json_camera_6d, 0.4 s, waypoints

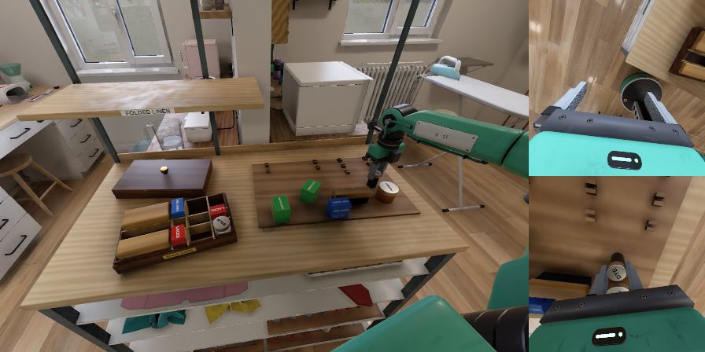R 388 -6 765, 0 77 63, 91 -27 33, 32. L -581 103 302, 0 78 63, 92 -24 30, 110. Base. Head -23 39. Camera 539, 0 -77 -63
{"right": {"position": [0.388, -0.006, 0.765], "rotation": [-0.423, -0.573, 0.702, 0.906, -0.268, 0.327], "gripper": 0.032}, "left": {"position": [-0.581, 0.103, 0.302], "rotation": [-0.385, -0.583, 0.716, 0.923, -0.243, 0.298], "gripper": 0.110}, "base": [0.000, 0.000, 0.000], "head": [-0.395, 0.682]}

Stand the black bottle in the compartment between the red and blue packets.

{"right": {"position": [0.390, -0.028, 0.745], "rotation": [-0.422, -0.574, 0.702, 0.906, -0.268, 0.327], "gripper": 0.022}, "left": {"position": [-0.581, 0.103, 0.302], "rotation": [-0.385, -0.583, 0.715, 0.923, -0.244, 0.298], "gripper": 0.110}, "base": [0.000, 0.000, 0.000], "head": [-0.394, 0.682]}
